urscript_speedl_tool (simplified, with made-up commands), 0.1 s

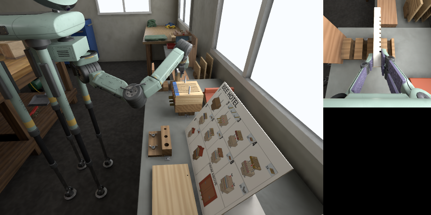R 104 430 1035, -3 82 57, 100 0 4, 17. Base. Camera 568, -1 56 83, 100 2 0

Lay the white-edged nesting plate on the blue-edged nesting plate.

speedl(in_tool([0.033, 0.000, -0.046, 0.00, 0.00, 0.00]), a=5)
rq_move(255)
set_base([0.000, 0.000, 0.00])
